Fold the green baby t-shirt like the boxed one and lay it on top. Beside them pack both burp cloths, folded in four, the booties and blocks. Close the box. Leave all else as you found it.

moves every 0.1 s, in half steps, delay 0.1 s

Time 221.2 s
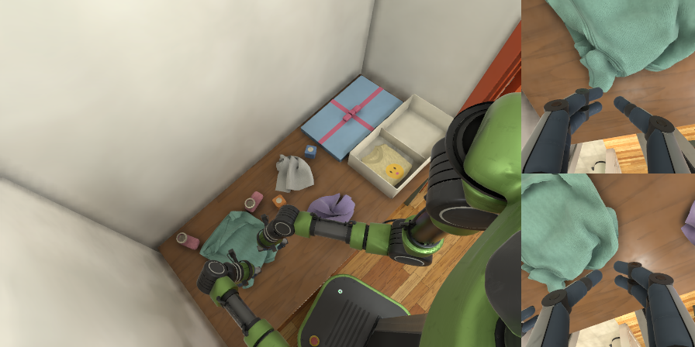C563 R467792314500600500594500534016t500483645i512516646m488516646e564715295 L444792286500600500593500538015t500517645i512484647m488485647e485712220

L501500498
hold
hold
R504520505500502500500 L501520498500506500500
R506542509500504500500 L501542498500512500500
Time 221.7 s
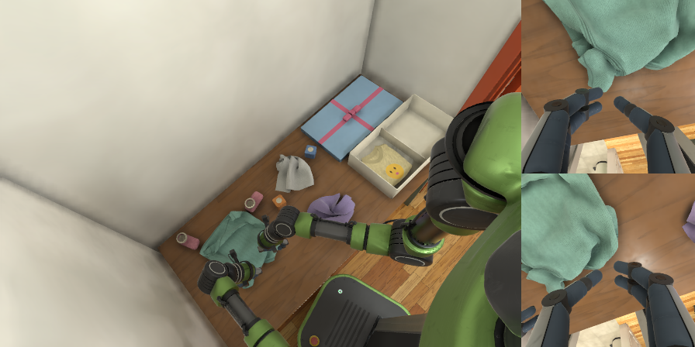C563 R468792314500600500594500533016t500483645i512516646m488516646e564715295 L444792286500600500593500537015t500517645i512484647m488485647e485712220

R508560513 L501558498500518500500
R506562515502506501500 L501562498500520500500
R506562515502506501500 L501562498502520501500
R508558513502506501500 L502560497502518501500
R507542508 L502542497
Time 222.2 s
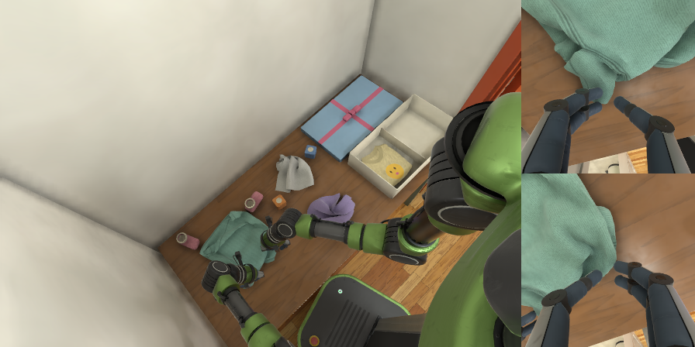C563 R469805317500600500595500530016t500483645i512516646m488516646e561715296 L444805286500600500597500524015t500517645i512484647m488485647e480710225

L501520498500506500500
hold
L501498498
hold
hold
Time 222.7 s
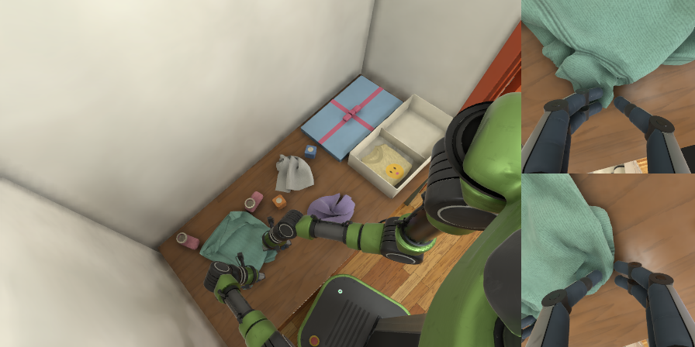C563 R469809317500600500596500529016t500483645i512516646m488516646e560715296 L444809286500600500598500521015t500517645i512484647m488485647e478709228

hold
R500500500 L501500498
R501502498 L501502498
R501504498 L501504498
R501506498 L501504498
R500506500 L501504498
R500506500 L500504500
